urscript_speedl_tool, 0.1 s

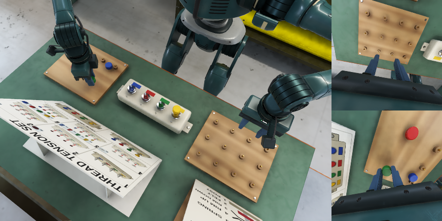R -250 654 439, 0 100 0, -9 0 100, 25. L 261 577 223, 0 100 1, -85 0 52, 42. Base. Camera 706, 2 90 44, 100 -3 0

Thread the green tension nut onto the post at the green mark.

speedl(in_tool([-0.099, -0.066, -0.181, 0.03, 0.02, -0.71]), a=5) # right
rq_move(216) # right
speedl(in_tool([0.000, 0.000, 0.000, 0.00, 0.00, 0.00]), a=5) # left
rq_move(157) # left
set_base([0.000, 0.000, 0.00])
